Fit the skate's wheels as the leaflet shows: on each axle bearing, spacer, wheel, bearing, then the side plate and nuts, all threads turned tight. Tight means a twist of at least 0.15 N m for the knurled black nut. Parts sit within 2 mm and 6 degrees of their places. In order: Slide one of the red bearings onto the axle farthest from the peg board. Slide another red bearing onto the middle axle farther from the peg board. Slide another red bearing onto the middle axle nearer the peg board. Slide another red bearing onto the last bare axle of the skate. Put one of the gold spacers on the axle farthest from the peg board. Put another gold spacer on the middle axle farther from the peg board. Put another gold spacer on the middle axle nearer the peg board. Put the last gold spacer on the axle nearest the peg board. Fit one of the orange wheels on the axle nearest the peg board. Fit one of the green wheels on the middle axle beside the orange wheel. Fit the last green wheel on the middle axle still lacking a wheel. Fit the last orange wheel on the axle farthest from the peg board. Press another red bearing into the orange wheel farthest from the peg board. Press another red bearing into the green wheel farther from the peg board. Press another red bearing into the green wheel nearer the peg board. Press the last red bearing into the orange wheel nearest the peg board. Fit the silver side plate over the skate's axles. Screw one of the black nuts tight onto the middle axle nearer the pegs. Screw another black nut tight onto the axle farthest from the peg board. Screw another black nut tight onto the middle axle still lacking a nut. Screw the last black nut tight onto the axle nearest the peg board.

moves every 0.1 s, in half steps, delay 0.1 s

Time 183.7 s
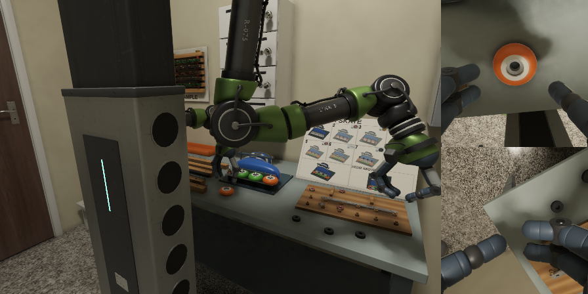C516 R600568373499600500447499585014t500484630i512515631m488515631e505523383 L502590466500600501567500426066t500542646i512459647m488459646e415523438

L500514500500512500500
L500530500500522500500
L501544498500532500500
L501548498499532502500
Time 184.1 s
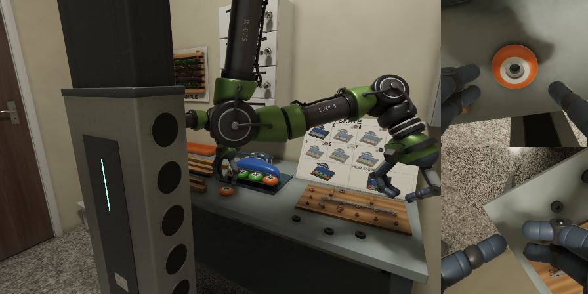C516 R600568373499600500447499585014t500484630i512515631m488515631e505523383 L503593466500600500562500421066t500542646i512459647m488459646e417523439

L500546500499524502500
L500544500
L498536499
L500526500
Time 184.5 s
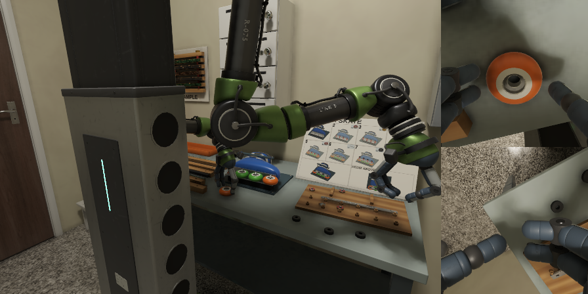C516 R600568373499600500447499585014t500484630i512515631m488515631e505523383 L503602466499600500551500414066t500542646i512459647m488459646e421524441

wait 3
L498500499
hold
Lt500496500i500504500m500504500
Lt500495500i500505500m500505500
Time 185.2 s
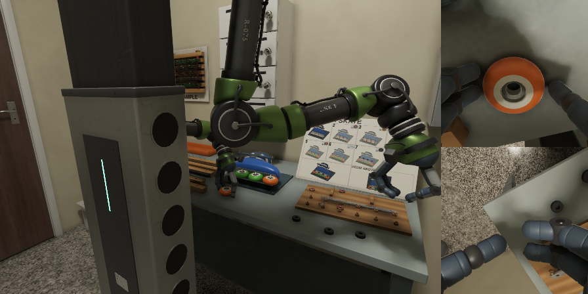C516 R600568373499600500447499585014t500484630i512515631m488515631e505523383 L503604466499600500551500414065t500542646i512459647m488460646e422524441

Lt500495500i500505500m500505500
Lt500495500i500505500m500505500
Lt500495500i500505500m500505500
Lt500495500i500505500m500505500
Lt500499500i500501500m500501500
